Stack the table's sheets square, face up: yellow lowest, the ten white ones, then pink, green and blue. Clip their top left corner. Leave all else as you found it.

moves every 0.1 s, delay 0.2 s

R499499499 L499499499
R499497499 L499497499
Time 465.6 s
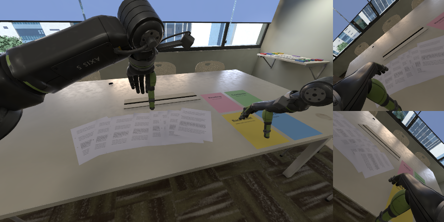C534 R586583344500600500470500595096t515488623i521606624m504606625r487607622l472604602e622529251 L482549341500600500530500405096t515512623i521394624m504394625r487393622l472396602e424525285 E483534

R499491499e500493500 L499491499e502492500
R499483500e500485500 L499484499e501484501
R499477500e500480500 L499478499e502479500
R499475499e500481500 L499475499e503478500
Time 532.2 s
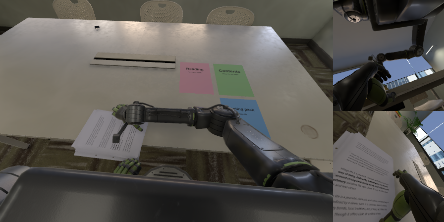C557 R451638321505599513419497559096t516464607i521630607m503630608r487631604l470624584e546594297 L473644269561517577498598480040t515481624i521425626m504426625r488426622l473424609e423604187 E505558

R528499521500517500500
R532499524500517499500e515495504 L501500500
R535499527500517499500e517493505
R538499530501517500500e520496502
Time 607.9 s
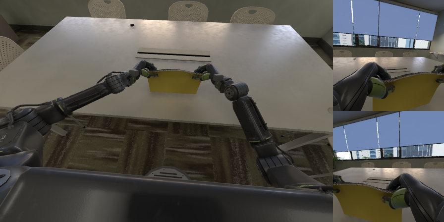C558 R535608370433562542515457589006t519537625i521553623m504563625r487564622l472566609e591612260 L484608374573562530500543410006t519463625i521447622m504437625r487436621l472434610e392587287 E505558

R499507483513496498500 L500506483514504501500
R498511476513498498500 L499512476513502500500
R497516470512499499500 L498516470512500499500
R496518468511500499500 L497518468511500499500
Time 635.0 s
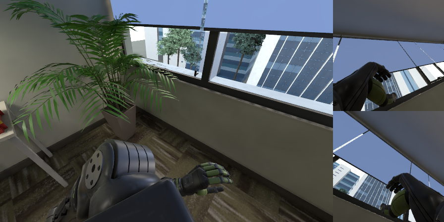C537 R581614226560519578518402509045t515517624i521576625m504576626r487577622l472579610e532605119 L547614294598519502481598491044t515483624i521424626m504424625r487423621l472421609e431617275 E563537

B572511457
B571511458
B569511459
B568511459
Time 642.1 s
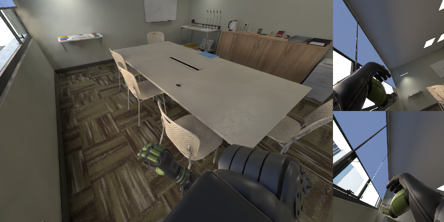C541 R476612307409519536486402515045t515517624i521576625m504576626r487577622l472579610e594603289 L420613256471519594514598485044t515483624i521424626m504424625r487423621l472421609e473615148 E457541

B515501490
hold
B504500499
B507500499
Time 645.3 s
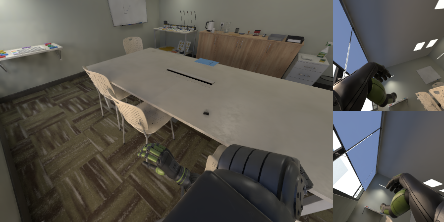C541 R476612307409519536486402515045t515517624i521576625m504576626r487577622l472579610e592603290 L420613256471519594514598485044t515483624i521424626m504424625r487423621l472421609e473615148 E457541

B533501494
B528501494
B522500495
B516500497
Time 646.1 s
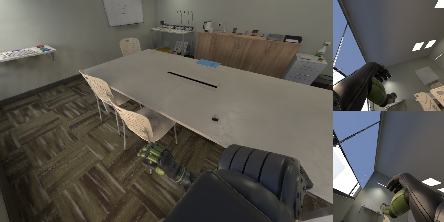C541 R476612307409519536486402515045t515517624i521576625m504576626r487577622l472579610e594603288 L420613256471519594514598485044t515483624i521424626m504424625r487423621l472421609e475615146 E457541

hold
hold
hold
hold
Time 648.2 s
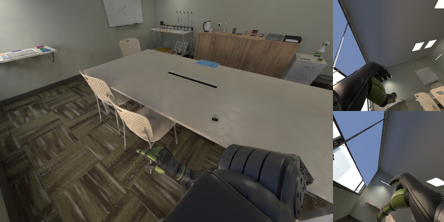C541 R475616309410530531473405513052t515501626i515592625m506544574r490540566l479539560e595599294 L420613257471519594514598485044t515483624i521424626m504424625r487423621l472421609e474615147 E457541

R511517518502495483500t500503498i500497500
R516517521503496483500t500498500i500496500
R520518526504498483500t500504500i500491500m500500498r500501498l500500498
R523519530504499483500t500502500i500499500m500500499r500501500l501500500
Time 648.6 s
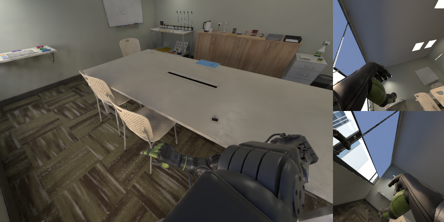C541 R481625316418552525448415507045t515505625i515586625m506544574r490540566l479539560e598585304 L420613257471519594514598485044t515483624i521424626m504424625r487423621l472421609e474615147 E457541

R527518532504500483500t500508500i500496500m500500499r500500499l500500499e491449535
R527516532504500485500t500501500i500505500m500500501r500500501l500500501e474442548
R524514530505501487500
R524513531505502487500e467458532
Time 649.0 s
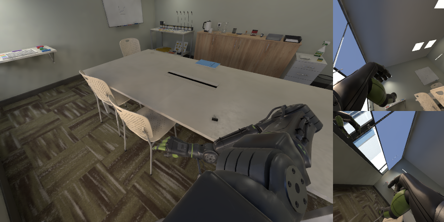C541 R493634329432569527429430501039t515510625i515582626m506544573r490540565l479539559e593563321 L419613257471519594514598485044t515483624i521424626m504424625r487423621l472421609e474615147 E457541

R528512533505503487500e476468519
R532510535505503488500e483474511
R533510534505504488500e484479509
R533509534505504488500e486484507
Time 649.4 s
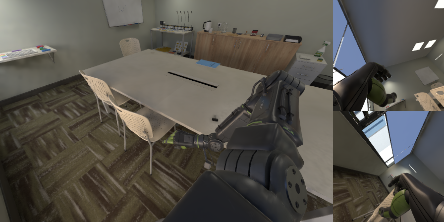C541 R507640344447578534417444499042t515508625i515586625m506544574r490540566l479539559e582547331 L420613256471519594514598485044t515483624i521424626m504424625r487423621l472421609e474615146 E457541

R532508534505504489500e491488504
R533507534505504489500e491491504
R534506533505505489500e494492502
R534504533505505490500e495495502
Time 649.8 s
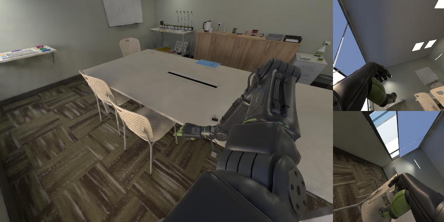C541 R522644359463583542409459501042t515508625i515586625m506544574r490540566l479539560e576541334 L420613256471519594514598485044t515483624i521424626m504424625r487423621l472421609e474615146 E457541

R535502532506505490500e495496502
R535501531506505490500e497497501
R535500531505506491500e498499501
R537499531505506491500
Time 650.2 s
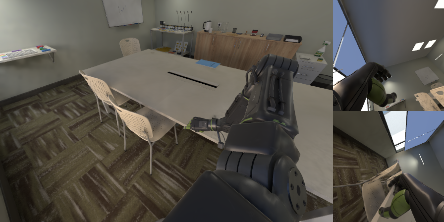C541 R539646374479583551404473505042t515508625i515586625m506544574r490540566l479539560e574539334 L419612256471519594514598485044t515483624i521424626m504424625r487423621l472421609e474615146 E457541

R538497529506506491500
R538496528506507491500
R538494527506507491500e499501501
R538492525506507492500
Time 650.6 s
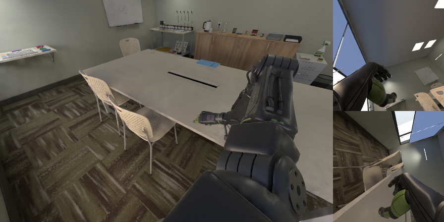C541 R557645387495581559402485513042t515508625i515586625m506544574r490540566l479539560e575539334 L419613256471519594514598485044t515483624i521424626m504424625r487423621l472421609e474615146 E457541

R539490525506507492500
R540489524506507492500
R541487522506508492500e503503499
R536488518505507493500e502502499
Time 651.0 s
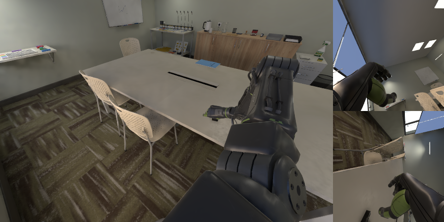C541 R575642399511575565403495522042t515508625i515586625m506544574r490540566l479539560e576539333 L419613256471519594514598485044t515483624i521424626m504424625r487423621l472421609e474615146 E457541

R520492510503504496500e501502500
R506496503
hold
hold
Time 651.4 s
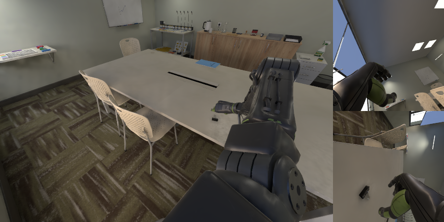C541 R586639404520571567404500529042t515508625i515586625m506544574r490540566l479539560e576540333 L419613256471519594514598485044t515483624i521424626m504424625r487423621l472421609e474615146 E457541

hold
hold
R498499499
R497499499
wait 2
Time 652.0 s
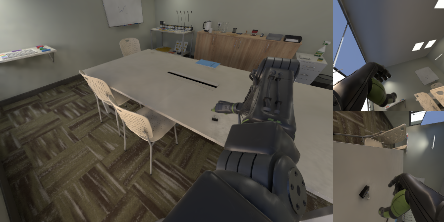C541 R586639404520571567404500529042t515508625i515586625m506544574r490540566l479539560e576540333 L419613256471519594514598485044t515483624i521424626m504424625r487423621l472421609e474615146 E457541

R499500500
R498509501
R498519502
R499524502
R499524502e524528485
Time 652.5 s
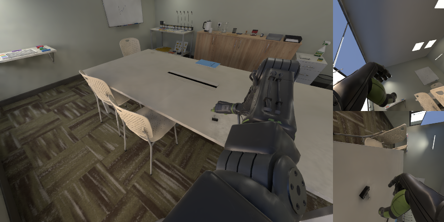C541 R585642404520571567404500529042t515508625i515586625m506544574r490540566l479539560e579544332 L419613256471519594514598485044t515483624i521424626m504424625r487423621l472421609e474615146 E457541

R499523501e528531480
R498521501e525535477
R499517501e520532480
R500511501e513525484
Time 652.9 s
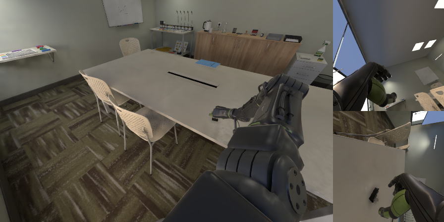C541 R585652405520571568404500529042t515508625i515586625m506544574r490540566l479539560e589557324 L419612256471519594514598485044t515483624i521424626m504424625r487423621l472421609e474615146 E457541

R500509501
R500508500
R499507500
R499507500
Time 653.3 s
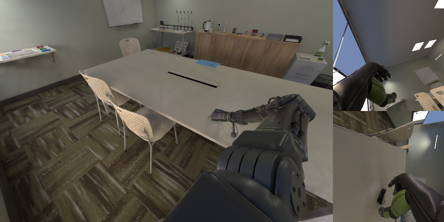C541 R586658406520571568404500529042t515508625i515586625m506544574r490540566l479539560e593567319 L419612256471519594514598485044t515483624i521424626m504424625r487423621l472421609e474615146 E457541

R498504500
hold
hold
R499502499
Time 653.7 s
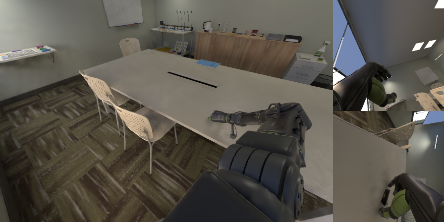C541 R586660407520571568404500529043t514507625i515586625m506544574r490540566l479539560e593570318 L419612256471519594514598485044t515483624i521424626m504424625r487423621l472421609e474615146 E457541

R499503499
R499503499t502500499
hold
Ri502500500
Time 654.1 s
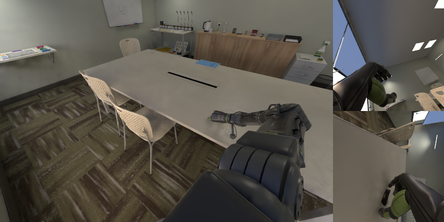C541 R586661407520570568404499528043t513507625i514586625m506544574r490540566l479539560e594571318 L419613257471519594514598485044t515483624i521424626m504424625r487423621l472421609e474615147 E457541

Rt503501500
Rt503507500i502495500
R500500499t502507501i501494501
R500499498
R499499499t501504500i501495500
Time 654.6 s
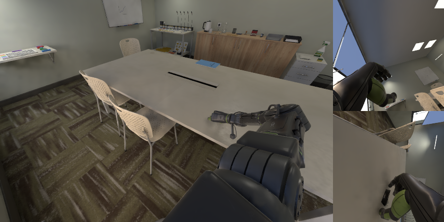C541 R586661407520570568404499528041t514509624i514585625m506544574r490540566l479539560e594571318 L419613257471519594514598485044t515483624i521424626m504424625r487423621l472421609e474615147 E457541

Rt501503500i501496500
Rt501503500i501495500
Rt501503500i501495500
Rt501504500i501494500
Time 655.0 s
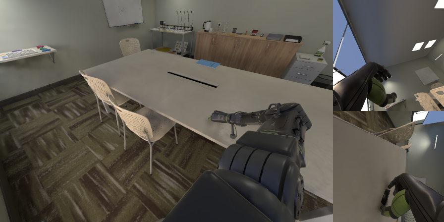C541 R586660407520571568404499528032t514515624i514579626m506544574r490540566l479539560e594570318 L419612256471519594514598485044t515483624i521424626m504424625r487423621l472421609e474615146 E457541

Rt501504500
Rt501504500i501494500
Rt500504500i500494500
Rt500504500i500494500
Rt500499500i500493499
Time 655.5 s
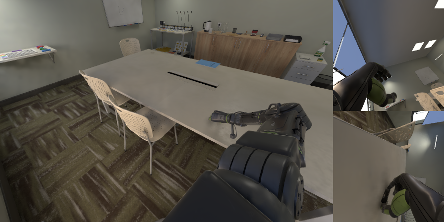C541 R586660407520571568404499528026t514519624i515575626m506544574r490540566l479539560e594570318 L419612256471519594514598485044t515483624i521424626m504424625r487423621l472421609e474615146 E457541

Ri501493499
Ri501493500
Rt501504500i501496500
Rt501509499i501493498m500500498r500500497l500500498
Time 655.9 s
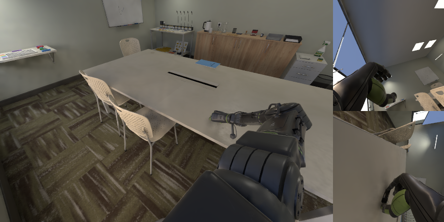C541 R586660407520571568404499528024t514518624i515570626m506543574r490540566l479539560e594570318 L419612256471519594514598485044t515483624i521424626m504424625r487423621l472421609e474615146 E457541

R500500499t501510499i501492498m500500497l501500497
Rt501509499i501490498m500500497r500500497
Ri501491499m500500497r500500497l501501497
Rm500500497r500500497
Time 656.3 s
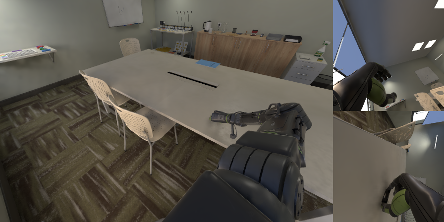C541 R586660406520571568404500528021t514521624i515569625m506544571r490540563l479539557e594570318 L419612256471519594514598485044t515483624i521424626m504424625r487423621l472421609e474615146 E457541

Rt502511498i502489497m500500497r500500497l500500498
Rt502519495i503481494m500500497r500500497l500500498
R499499499t503526493i504475491m500500497l500500498
R499496499m500500497r499501498l500501498
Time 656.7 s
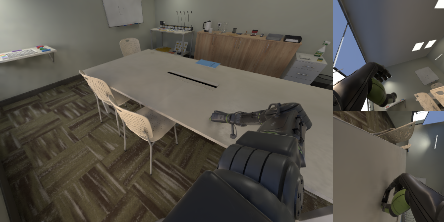C541 R586660406520571568404500528020t514521624i515568625m506544567r491540560l479540554e594570318 L419612256471519594514598485044t515483624i521424626m504424625r487423621l472421609e474615146 E457541

R499491500t503526493m500500497
R499486500t502519496i503483496m500501498r500501498l500501499
R498483499500499500500t501512498i502490498m500501498r500501498l500501499
R497480500m500501499l500501499
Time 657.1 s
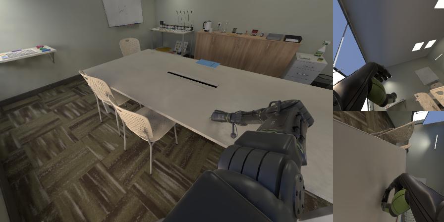C541 R586657406520571568404500529019t515522624i515567625m506544564r490541557l478541552e593566319 L419612256471519594514598485044t515483624i521424626m504424625r487423621l472421609e474615146 E457541

R497478500r500501499e476466526
R497477500t501513497i501487497r500502499e477469521 Le501498501
R499477500i501489497e482476514
R501485500t501512498
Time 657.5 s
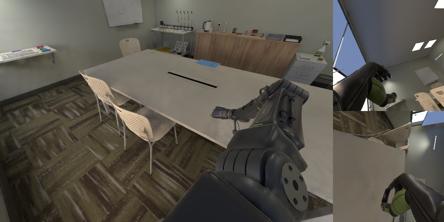C541 R585650406519571568404500527020t514521624i515568625m506545563r490543556l478542551e585552329 L419613256471519594514598485044t515483624i521424626m504424625r487423621l472421609e474615146 E457541

R500494500t502515497i502486496
R499498500t502513498i502488498
Rt501512498i501489498
R498498499500501500500i502489498
